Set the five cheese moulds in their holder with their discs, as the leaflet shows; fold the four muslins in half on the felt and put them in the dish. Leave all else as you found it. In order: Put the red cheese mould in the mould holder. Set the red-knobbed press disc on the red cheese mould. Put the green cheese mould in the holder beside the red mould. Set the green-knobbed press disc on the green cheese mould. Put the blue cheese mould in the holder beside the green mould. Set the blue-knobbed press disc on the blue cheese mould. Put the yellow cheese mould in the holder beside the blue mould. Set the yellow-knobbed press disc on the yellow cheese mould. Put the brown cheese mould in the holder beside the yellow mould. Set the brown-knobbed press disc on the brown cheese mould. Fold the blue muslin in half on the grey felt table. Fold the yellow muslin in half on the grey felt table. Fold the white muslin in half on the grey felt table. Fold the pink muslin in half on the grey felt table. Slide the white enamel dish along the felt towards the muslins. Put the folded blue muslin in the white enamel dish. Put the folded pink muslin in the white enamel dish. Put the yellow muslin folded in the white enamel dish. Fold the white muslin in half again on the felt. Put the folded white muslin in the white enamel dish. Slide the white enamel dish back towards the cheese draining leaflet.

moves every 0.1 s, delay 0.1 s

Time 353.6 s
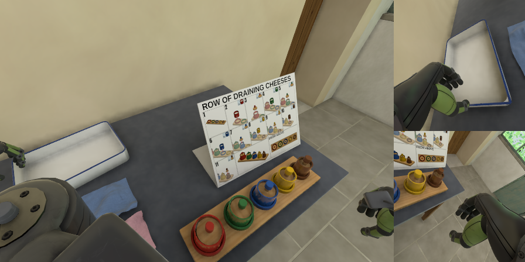C543 R595602290500600500551499586035t515522624i521572625m504572625r487572621l473575609e627549205 L359613328500600500451500413036t515479624i521428625m504428625r488427621l473425609e381548247 E535544

L506499505500501500500 B499501504
R502500501 L508498506500501500500 B499501506
L508498507500502500500 B499501507
L509499507 B499502507
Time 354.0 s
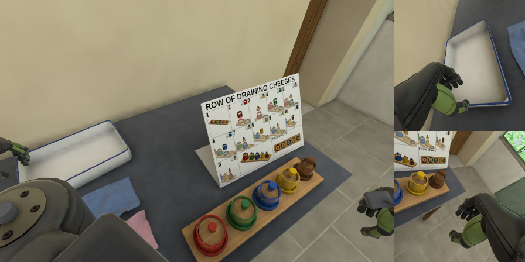C543 R595602290500600500551499586035t515522624i521572625m504572625r487572621l473575609e627549205 L361613330500600500449500414036t515479624i521428625m504428625r488427621l473425609e381548248 E535544

L510499508500501500500 B498502508
L510499508500502500500 B498502509
L511499509 B498502510
L512498510500502501500 B498502510
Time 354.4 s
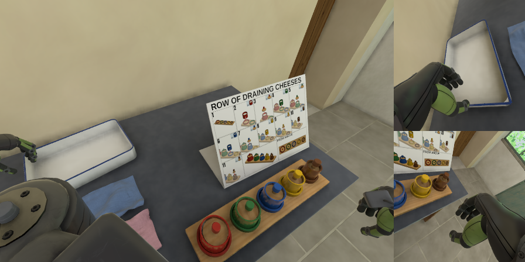C543 R595602290500600500551500586035t515522624i521572625m504572625r487572621l473575609e627549205 L365613334500600500447500415036t515479624i521428625m504428625r488427621l473425609e380548250 E535544

L513498511500503501500 B498502511
L514499511500503500500 B498502512
L515499511500502500500 B497503513
L516499512500502500500 B497503514
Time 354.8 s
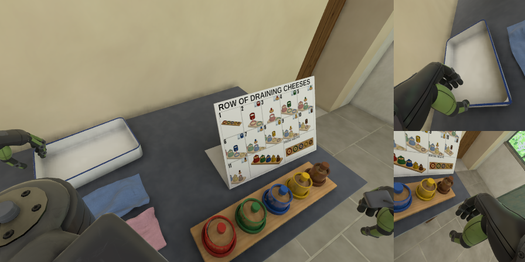C543 R595602290500600500551499586035t515522624i521572625m504572625r487572621l473575609e627549205 L370613339500600500444500417036t515479624i521428625m504428625r488427621l473425609e380547253 E535544

L516499512500503500500 B497503514
L517499513501503500500 B497503515
L519498514501503500500 B497503516
L520498514500503500500 B497503516
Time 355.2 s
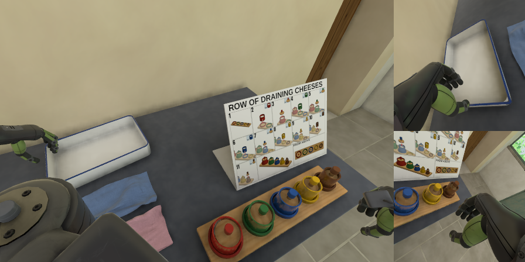C543 R595602290500600500551500586035t515522624i521572625m504572625r487572621l473575609e627549205 L377613344500600500441500419036t515479624i521428625m504428625r488427621l473425609e379547257 E535544

L520498514500503500500 B497504516
L521499514500504500500 B497504517
L521499514500504500500 B496504518
L522499514500504500500e500495516 B496504519
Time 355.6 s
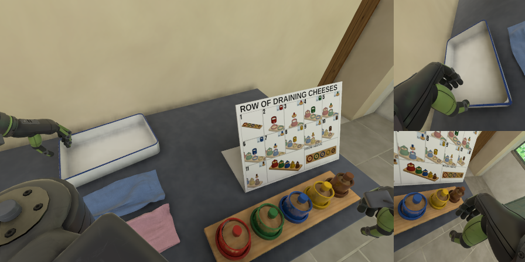C543 R595602290500600500551500586035t515522624i521572625m504572625r487572621l473575609e627549205 L385613350500600500437500423036t515479624i521428625m504428625r488427621l473425609e379546263 E535544

L523498514500504500500 B496504519
L525499514500504500500 B496504520
L526499515501504500500 B496504520
L526499515500504500500 B496504521
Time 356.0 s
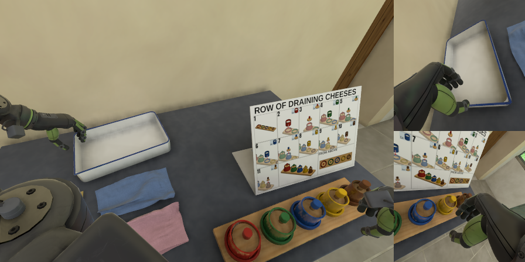C543 R595602290500600500551500586035t515522624i521572625m504572625r487572621l473575609e627549205 L395613357500600500432500427036t515479624i521428625m504428625r488427621l473425609e379545270 E535544

L527498515500504500500 B496504521
L527498514500504500500 B496505522
L528499514500504500500 B496505522
L529499514500505500500 B495505523
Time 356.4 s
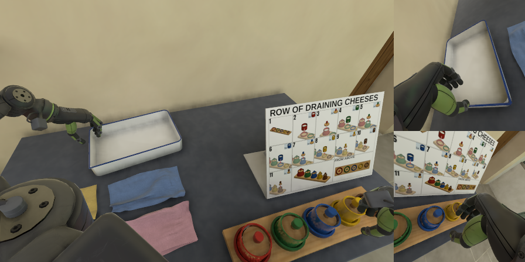C543 R595602290500600500551500586035t515522624i521572625m504572625r487572621l473575609e627549205 L406613363500600500428500431036t515479624i521428625m504428625r488427621l473425609e380545278 E535544

L530499513501505500500 B495504523
L530498512501504500500 B495505523
L531498512500505500500 B496505523
L531499513500505500500 B496505524
